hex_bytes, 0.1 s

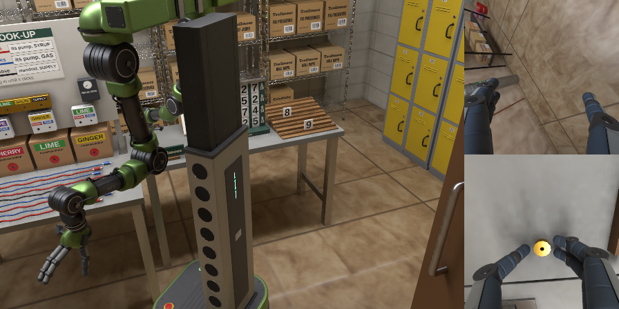R -513 1000 1884, 0 100 0, 29 0 -96, 36, tips 0 -27 146, 12 26 147, -12 26 147. L -543 841 807, -31 81 -50, 42 59 69, 126, tips 0 75 145, 12 -74 147, -12 -74 147. Base. Camera 1760, -3 49 87, 100 6 0

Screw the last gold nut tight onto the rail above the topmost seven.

8007FD808800800800C7D80081A8008007E88008007E5800800800800800800800000800800800800800800800800800800800800
